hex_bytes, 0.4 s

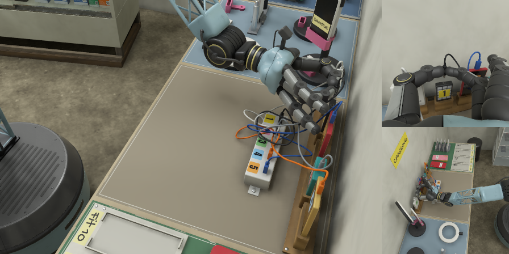R 310 558 630, 83 1 -56, -56 1 -83, 1, tips 0 -14 159, 30 103 172, 0 10 161, -30 106 171. Camera 721, 0 73 68, 100 1 0

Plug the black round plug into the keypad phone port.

7E480A810800800800FFF8008207E28007CE8168007DF7CF8007D2815
